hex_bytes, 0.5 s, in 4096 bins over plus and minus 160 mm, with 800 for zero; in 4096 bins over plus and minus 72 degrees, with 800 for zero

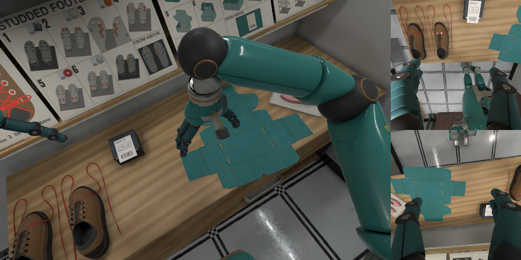R -10 430 257, 0 100 0, -91 0 -42, 126, tips 0 -75 146, 12 74 147, -12 74 147. L -389 345 190, 0 100 0, 90 0 43, 126, tips 0 75 145, 12 -74 147, -12 -74 147. Base. Camera 1636, -8 84 54, 100 10 0

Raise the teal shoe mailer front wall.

8008008008008008000008008008008008008008008008008008008008008008000008008008008008008008008008008153E981D
